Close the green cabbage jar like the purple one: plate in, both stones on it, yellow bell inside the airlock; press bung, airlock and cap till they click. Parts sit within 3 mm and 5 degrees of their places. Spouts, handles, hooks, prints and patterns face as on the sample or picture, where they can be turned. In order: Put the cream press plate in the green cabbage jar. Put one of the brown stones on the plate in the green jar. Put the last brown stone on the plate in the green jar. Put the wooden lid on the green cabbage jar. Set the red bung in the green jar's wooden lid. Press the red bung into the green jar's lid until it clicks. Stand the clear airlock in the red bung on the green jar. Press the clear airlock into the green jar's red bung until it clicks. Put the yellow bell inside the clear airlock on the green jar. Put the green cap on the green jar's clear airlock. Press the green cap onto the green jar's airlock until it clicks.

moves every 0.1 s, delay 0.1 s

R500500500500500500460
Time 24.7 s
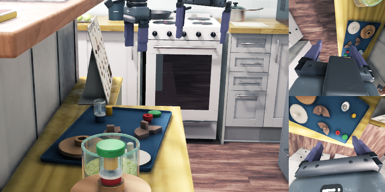C517 R493564588499600498458501591094e577510608 L533542503496600508404494528094e622505479

R501500500500495500460 L500501498499502502500
R502500501500486501460 L501503496499504504500
R504500501500474502500 L502505493498507507500
R506500502501462503460 L501506490497510511500
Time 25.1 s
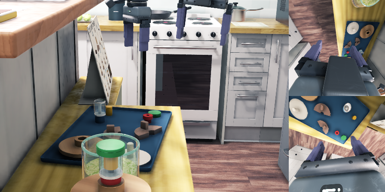C517 R494564589498600498439500579071e579510608 L533544501490599506407489534094e626503476

R507500502501454504466 L502506488496512513500
R507501503502451505500 L502506488496512513500
R507500502502450505500 L501507488496512513500
R507500502503450506500 L501507488496512513500
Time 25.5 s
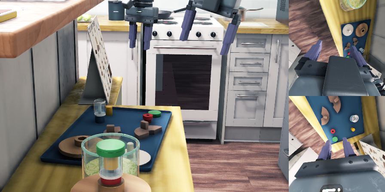C517 R497564590493600498404494527037e586511608 L534546497474597504417476550094e633497468

R507500502504450507500 L502506487496512513500
R507501502505450506500 L502506488496512513500
R506501503506450507500 L502506489496512513500
R505501503507451508500 L502506488496512514500
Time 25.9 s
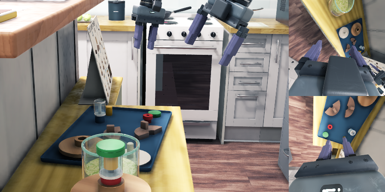C517 R499564591486599496414486451037e596511608 L535549491456590504434465566094e638487451

R507501503508451508500 L503506489496512513500
R506501502509451508500 L501506489496512513500
R506502502510452509500 L501506489496512514500
R506502502511452509500e510497528 L502505489496512514500
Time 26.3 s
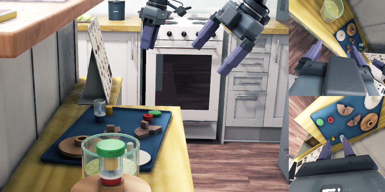C517 R502565592476597495474488404037e603511610 L536552486440580508455458579094e642477441

R506503503513452510500 L503505490496512513500
R504503503514453510500 L502505490496512513500
R505504502515454510500 L503505490497512513500
R504504501516454511500 L503505490497512512500
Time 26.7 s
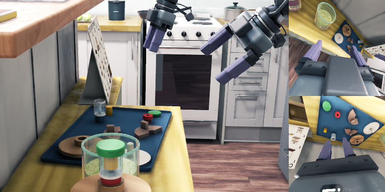C517 R505566593466594493545510411037e605508629 L537554482427567516480457588094e642469434

R503505502517454511500e480474560 L502504492497509510500
R502506502518455511500e477473549 L501503495498506507500
R502507501520456512500e475474541 L501501497499503503500
R501507501522456513500e477477532
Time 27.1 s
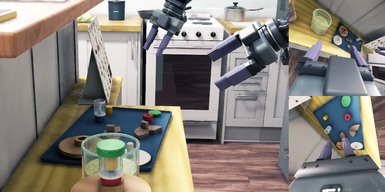C517 R506568593455589490586540468037e596497655 L538556478422558524497459591094e641466430

R501506501523457513500 L500500500500500500500
R501506501524458513500
R500507500526459514500
R500507500527460515500
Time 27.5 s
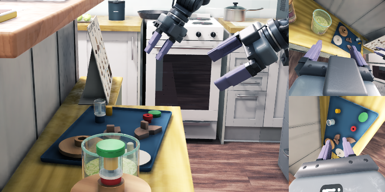C517 R506571594444582488573555541037e586488666 L538556478422557524497459591094e640466430

R501507500529461515500 L500500500
R500507500531462515500
R500506499531463515500
R499506500532465515500
